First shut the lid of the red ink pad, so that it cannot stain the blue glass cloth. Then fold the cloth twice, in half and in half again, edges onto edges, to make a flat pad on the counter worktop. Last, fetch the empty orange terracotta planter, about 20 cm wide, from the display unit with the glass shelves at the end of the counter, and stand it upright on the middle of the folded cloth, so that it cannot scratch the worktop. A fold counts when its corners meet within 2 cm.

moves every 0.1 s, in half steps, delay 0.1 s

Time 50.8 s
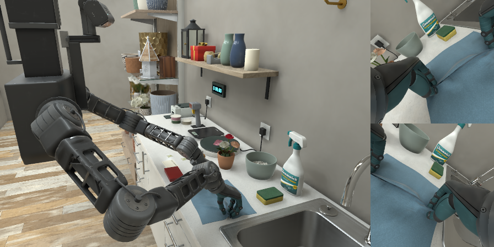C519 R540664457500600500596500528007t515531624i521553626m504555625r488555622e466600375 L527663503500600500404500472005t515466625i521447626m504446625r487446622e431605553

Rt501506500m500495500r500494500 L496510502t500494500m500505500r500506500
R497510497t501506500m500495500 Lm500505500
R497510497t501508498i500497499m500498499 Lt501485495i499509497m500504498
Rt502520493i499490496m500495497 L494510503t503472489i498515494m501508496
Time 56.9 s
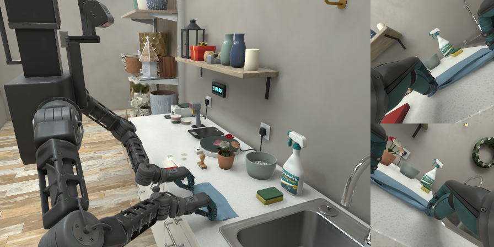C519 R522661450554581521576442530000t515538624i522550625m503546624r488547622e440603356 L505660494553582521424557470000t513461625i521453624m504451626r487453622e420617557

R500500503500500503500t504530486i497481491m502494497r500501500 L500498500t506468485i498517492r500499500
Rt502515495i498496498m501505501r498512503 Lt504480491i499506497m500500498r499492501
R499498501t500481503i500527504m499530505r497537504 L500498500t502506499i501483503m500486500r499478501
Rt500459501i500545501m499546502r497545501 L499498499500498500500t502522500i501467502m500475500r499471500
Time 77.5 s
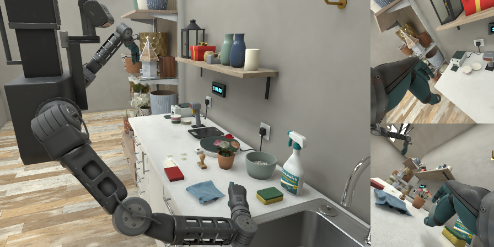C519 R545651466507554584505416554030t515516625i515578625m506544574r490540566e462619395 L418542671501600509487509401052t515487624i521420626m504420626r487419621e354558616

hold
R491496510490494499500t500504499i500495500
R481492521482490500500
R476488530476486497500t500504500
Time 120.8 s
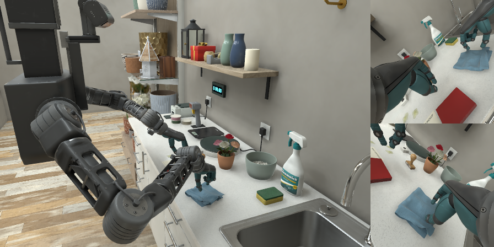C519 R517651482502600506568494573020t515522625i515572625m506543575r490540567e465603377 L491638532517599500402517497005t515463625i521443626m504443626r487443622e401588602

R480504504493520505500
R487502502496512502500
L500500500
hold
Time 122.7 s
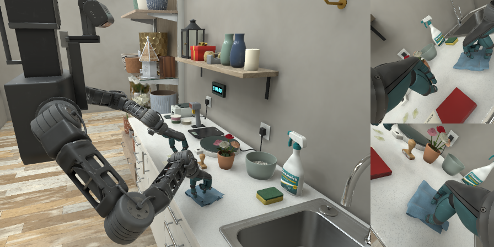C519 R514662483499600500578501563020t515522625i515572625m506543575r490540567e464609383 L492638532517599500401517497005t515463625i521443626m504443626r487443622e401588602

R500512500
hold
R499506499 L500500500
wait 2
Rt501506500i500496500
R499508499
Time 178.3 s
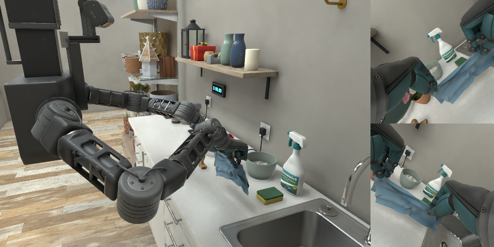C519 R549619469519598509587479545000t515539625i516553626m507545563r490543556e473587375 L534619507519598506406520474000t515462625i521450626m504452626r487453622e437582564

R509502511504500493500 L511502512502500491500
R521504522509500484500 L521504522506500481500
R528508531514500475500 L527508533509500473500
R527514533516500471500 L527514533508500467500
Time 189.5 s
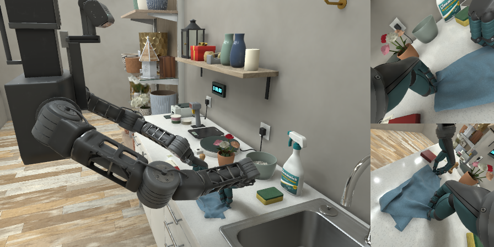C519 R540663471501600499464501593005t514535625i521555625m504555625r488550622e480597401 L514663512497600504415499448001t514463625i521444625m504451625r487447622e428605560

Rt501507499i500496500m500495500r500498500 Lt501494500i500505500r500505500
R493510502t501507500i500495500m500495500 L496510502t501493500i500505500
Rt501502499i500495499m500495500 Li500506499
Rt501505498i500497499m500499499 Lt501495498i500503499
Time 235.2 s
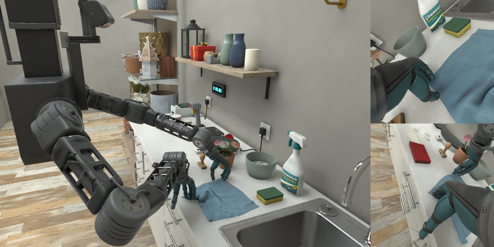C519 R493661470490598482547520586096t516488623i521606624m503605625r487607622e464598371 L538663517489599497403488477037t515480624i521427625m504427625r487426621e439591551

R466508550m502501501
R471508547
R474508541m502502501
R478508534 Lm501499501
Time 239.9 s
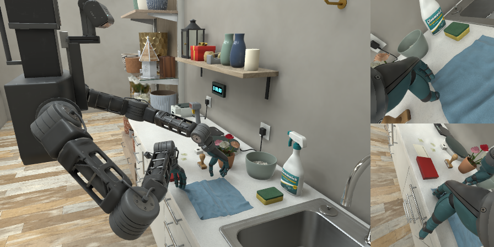C519 R484657485490598482547521586096t516488623i521606624m505609625r487607622e467605383 L535656517488599497403488479038t515480624i521426626m505427625r487426621e438589557

R534476469499500501500m499498500 L406482482501526501500e463496580
R539486463m500499500 L404494478500526503500e464500567
R542492462499500501500 L404504475499526501500
R542498462 L405516471499524501500
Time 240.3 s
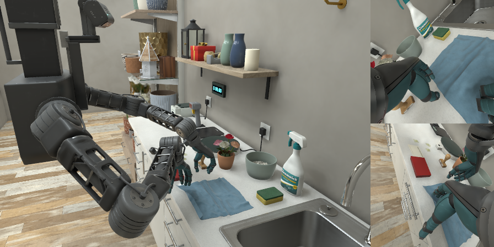C519 R491651479489598481546521586096t516488623i521606624m504607625r487607622e468600378 L516650514488599500401488497038t515479624i521427626m505427625r487426621e431588574

R542500462 L408524468500524503500
R542506465 L415528466500522503500
R540512471 L422528470499520501500e476514521
R530514479 L437522478500516500500e482506516
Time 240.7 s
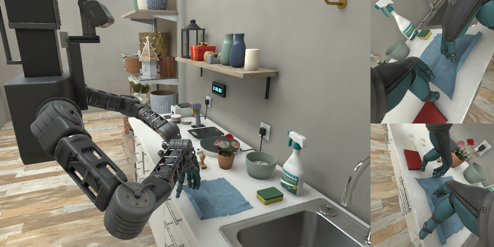C519 R500651471489598481546522586096t515488623i521606624m504607625r487607622e467596373 L497655507487599502402487514038t515479624i521427626m505427625r487426621e423592582

R521514486 L454516485500512500500
R511508494 L478508491
L493502496
hold
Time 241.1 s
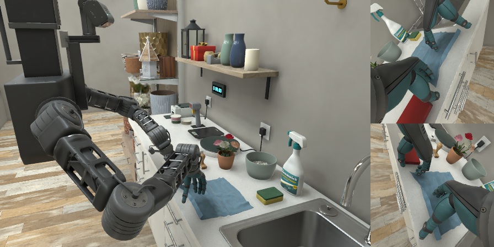C519 R504653468489598481546522586096t515488623i521606624m504607625r487607622e466596372 L487658504488599503403487523038t515479624i521427626m505427625r487426621e420593585

R500500500
hold
hold
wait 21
R493506520 L511506499500502500500
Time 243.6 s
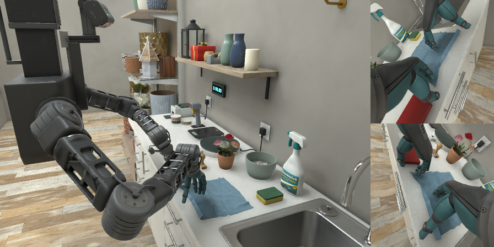C519 R504653468489598481546522586096t515488623i521606624m504607625r487607622e466596372 L487658504488599503403487523038t515479624i521427626m505427625r487426621e420593585

R485514538500500497500 L518512498
R486522536 L514518499
R491528522 L504520498
R495520509 L499514499
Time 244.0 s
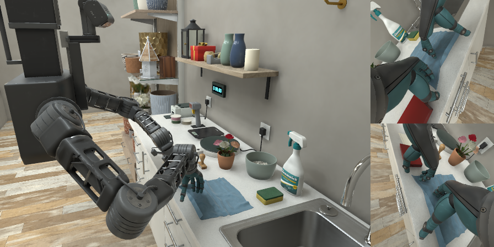C519 R502657474490598481547521586096t515488623i521606624m504607625r487607622e467599376 L489661504487599503404487523038t515479624i521427626m505427625r487426621e421594583

hold
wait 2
R500500500
hold
hold
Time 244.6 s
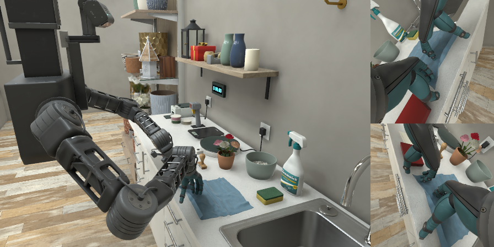C519 R502658475490598481547521586096t515488623i521606624m504607625r487607622e467600377 L489662503488599503404487523038t515479624i521427626m505427625r487426621e421595583

L500502500
hold
L500504500
L500504500
hold
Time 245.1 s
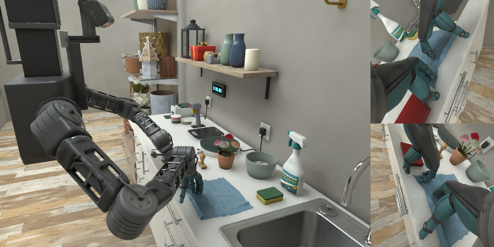C519 R502658475490598481547521586096t515488623i521606624m504607625r487607622e467600377 L489662503488599503404487523038t515479624i521427626m505427625r487426621e421595583

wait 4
L500502500i500501500
L500504500
hold
L497504500
Lm499500500
hold
hold
Li500499499
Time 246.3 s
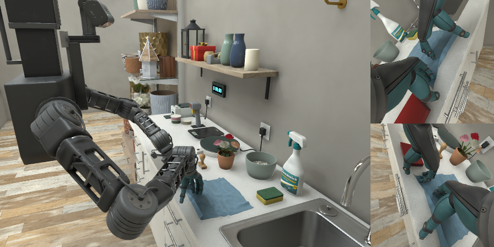C519 R502658475490598481547521586096t515488623i521606624m504607625r487607622e467600377 L489663503488599503404488523037t515479624i521428626m504427625r487426621e421595583

L499504501
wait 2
R496506502501500501500 Li500500501
R490510502503500500500 Lm500499501
R480508498
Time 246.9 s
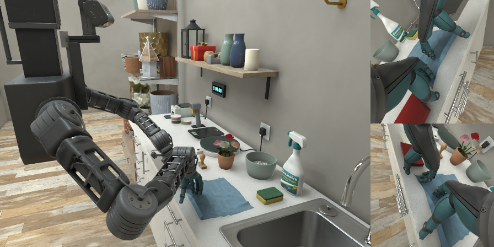C519 R501659475490598482547521586096t515488623i521606624m504607625r487607622e467601377 L489663503488599503404488524037t515479624i521427625m504427625r487426621e421595583

R475502491 Lm501499501
R472500486 Li500499500
R472500483
R476500479
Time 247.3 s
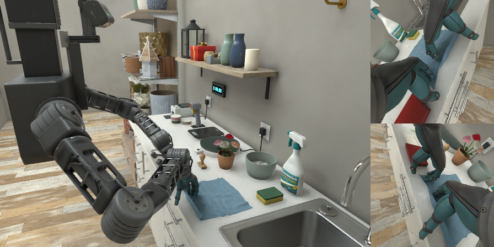C519 R496660473490598482547520586096t515488623i521606624m504607625r487607622e465600375 L489663503488599503404488524037t515479624i521428625m504428625r487426621e421595583

R486500474 Lm500498501
R497502468 Li500499501
R504500463
R511500458
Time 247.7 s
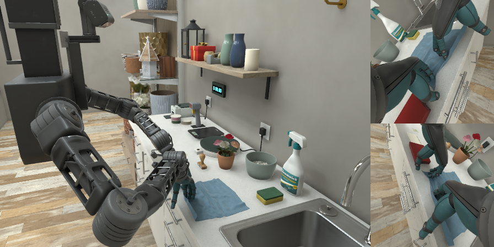C519 R494660467490598482547520586096t515488623i521606624m504607625r487607622e462598369 L489663503488599503404488524037t515479624i521427626m505427625r487426621e421595583

R513500455 Lm499498500
R516502455
R515500460 Li500498500
R510500474
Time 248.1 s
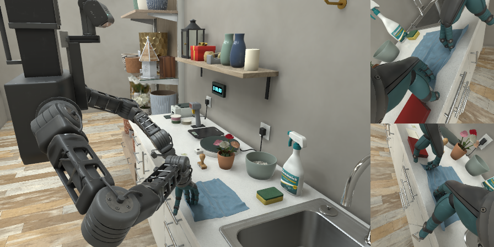C519 R497660458490598482547520586096t515488623i521606624m504607625r487607622e459593363 L489663503488599503404488524037t515479624i521428626m504426625r487426621e421595583

Li501498500
hold
Li501498500
Li500498500
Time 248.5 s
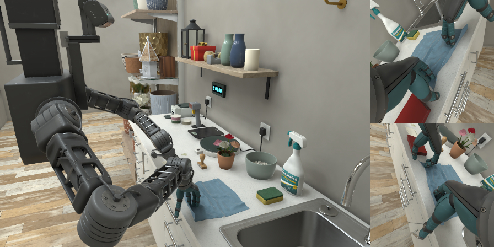C519 R498660456490598482547520586096t515488623i521606624m504607625r487607622e458591361 L489663503488599503404488523038t515479624i521427625m504426625r487426621e421595583

Lm500500501
Li500498500
hold
R500500500 Lm501500500
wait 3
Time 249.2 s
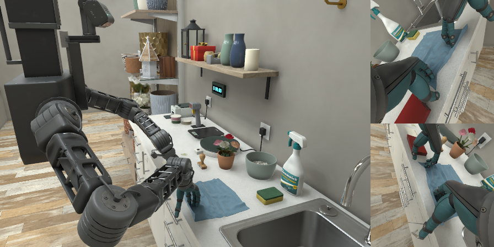C519 R498660456490598482547520586096t515488623i521606624m504607625r487607622e458591361 L489663503488599503404488523038t515479624i521426625m504427625r487426621e421595583

hold
hold
Li499500500m499499500
hold
hold
hold
Li500501501
hold
hold
hold
Li501500500
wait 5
Li500500499
hold
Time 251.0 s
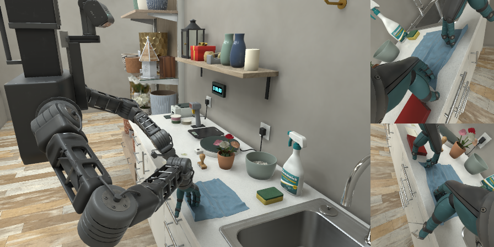C519 R498660456490598482547520586096t515488623i521606624m504607625r487607622e458591361 L489663503488599503404488523038t515479624i521427626m504426625r487426621e421595583

Lm500501500
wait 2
Lm501500501
Li499499501
Lm501499501
hold
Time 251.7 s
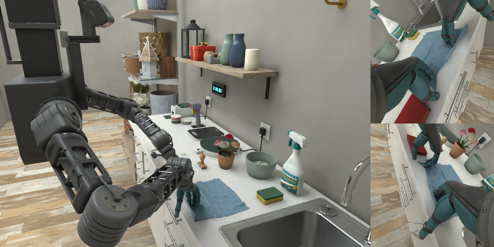C519 R498660456490598482547520586096t515488623i521606624m504607625r487607622e458591361 L489663503488599503404488523037t515479624i521427625m504428625r487426621e421595583

Lm500498500
hold
Lm499498500
hold
Li501499500
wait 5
Li500498500
Lm500500501
hold
Li500499501
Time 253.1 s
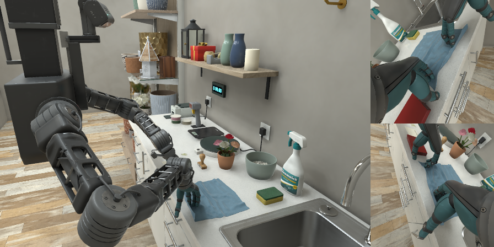C519 R498660456490598482547520586096t515488623i521606624m504607625r487607622e458591361 L489663503488599503404488523038t515479624i521427625m504427625r487426621e421595583

hold
hold
R501488501 L497490500t500508500i500490500m500490500r500492500
R504476501 L499474499t500520500i500475499m501479500r500480500
R508466500 L510458498500502500500t500530500i500471499m500471500r500475502
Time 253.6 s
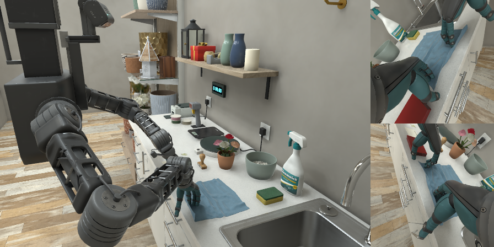C519 R498658456490598482547520586096t515488623i521606624m504607625r487607622e458590361 L489661503488599503404487523047t515483624i521421626m504422626r487422622e421595583

R510464498500502500500 L521454495499504499500t500525499i500481499m500476500r500479500
R506476497501508499500 L528466493500510497500i500493499m500486499
R503490497501512499500 L532482491498516496500i500497499m500495499r500492499
R501498496503516500500 L539492490498520496500
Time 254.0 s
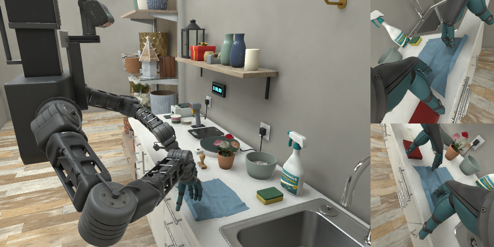C519 R499652455490598483550519584096t515488623i521606624m504607625r487607622e459588360 L494653502489599504405489529096t515511623i521396625m504394626r487397622e423592583

R501500496504516498500e497488492 L546494488497520494500
R501502493503516497500 L549496485497520494500
R501502493503516497500 L546500482497520494500
R500502494503516497500 L546502479498520496500e524490470
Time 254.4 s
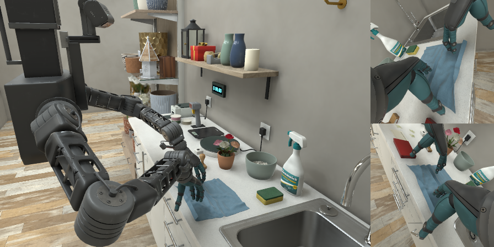C519 R500652454490599486560517578096t515488623i521606624m504607625r487607622e458586359 L503652499493600503410493543096t515512623i521394624m504393625r487393622e426590579

R500502494503514497500 L544506475497520497500
R501504493503514497500 L542508471497520497500
R502506491504516498500 L539512468494520497500
R501504493503516500500 L539514465494522497500
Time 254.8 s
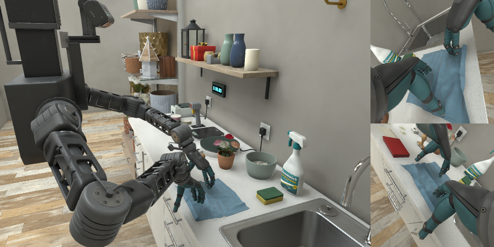C519 R500653453490599490569514571096t515488623i521606624m504607625r487607622e456586357 L513654494495600501417495556096t515512623i521394624m504393625r487393622e431589571

R501504493501516499500 L539514465496522499500
R501504493503516497500 L539512465496520499500
R500504494503514497500 L537514468496518499500
R500502494501510499500 L528512475496514499500
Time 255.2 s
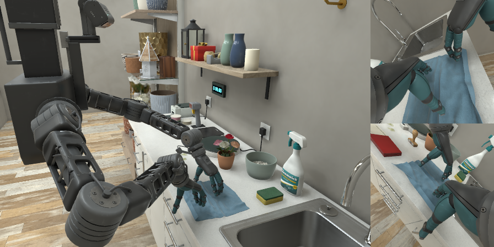C519 R500654452491599492577512563096t515488623i521606624m504607625r487607622e455585356 L521657486496600498427498568096t515512623i521394624m504393625r487393622e436591560

R500502497501508499500 L519506482499510499500
R501500499 L510504492
L503502497500502500500
R500500500
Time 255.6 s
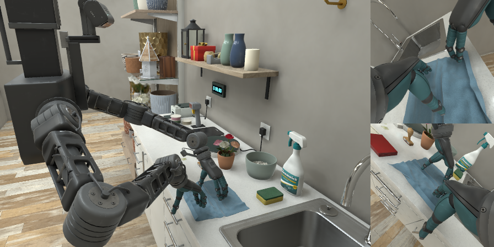C519 R500654451491599494580511559096t515488623i521606624m504607625r487607622e454585356 L525658483496600497431499573096t515512623i521394624m504393625r487393622e438593551

hold
hold
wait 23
R507514495 L500512500
R511528491 L500524500499500499500
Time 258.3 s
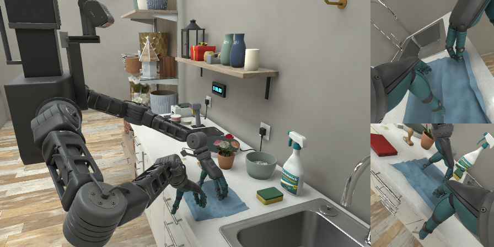C519 R500654451491599494580511559096t515488623i521606624m504607625r487607622e454585356 L524658483496600497431499573096t515512623i521394624m504393625r487393622e438593551

R508534494 L499526499
R501530499 L499520499
R501518501 L500512500
hold
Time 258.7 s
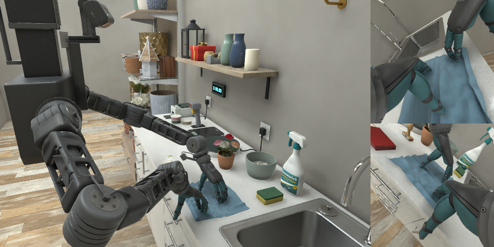C519 R502661450491599493580511559096t515488623i521606624m504607625r487607622e454587356 L524663483496600496431500573096t515512623i521394624m504393625r487393622e437595550

L500500500
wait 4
L500502500
L500504500
L500506500
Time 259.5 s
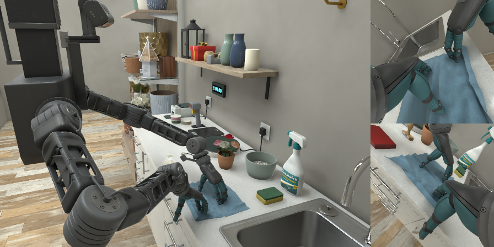C519 R502661450491599494580511559096t515488623i521606624m504607625r487607622e454588356 L524664483496600496431500573096t515512623i521394624m504393625r487393622e437595550

L500508500
hold
L497508500
hold
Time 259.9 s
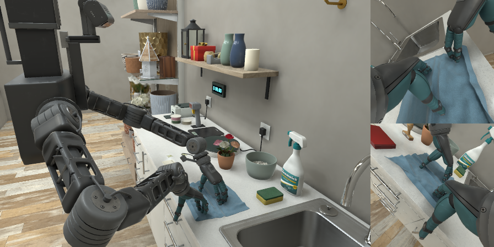C519 R502661450491599494580511559096t515488623i521606624m504607625r487607622e454588356 L525664483497600496431501573096t515512623i521394624m504394625r487393622e437596549

hold
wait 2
R494500497 L500506500m499500500
R490502496501502499500 L503506503
R484502494 L507506504m499500501
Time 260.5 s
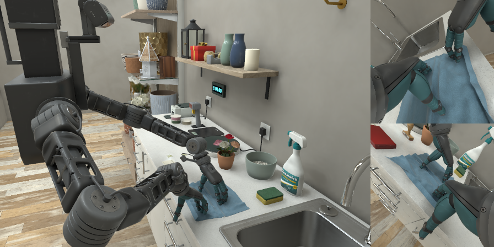C519 R501661450491599494580511559096t515488623i521606624m504607625r487607622e454587356 L525664483497600496432501573096t515512623i521394624m504394625r487393622e437596549

R481500494 L509506505
R481500494 L510506507501498501500
R480500493 L509508508
R480500493 L509508508
